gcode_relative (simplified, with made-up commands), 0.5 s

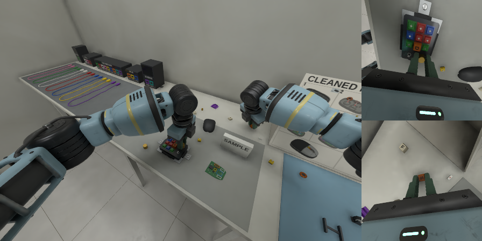R 650 -345 23, 15 -39 -91, -94 -34 -1, 17. L 526 -5 40, 0 0 -100, 84 -54 0, 17. Base. Head 0 43. Camera 215 0 456, 73 0 -68, 0 -100 0

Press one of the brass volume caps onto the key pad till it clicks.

T1 G91 G1 X0.2 Y24.8 Z-8.7 A0.0 B0.0 C0.0 S14.4
T2 G91 G1 X0.0 Y0.0 Z0.0 A0.0 B0.0 C0.0 S9.4
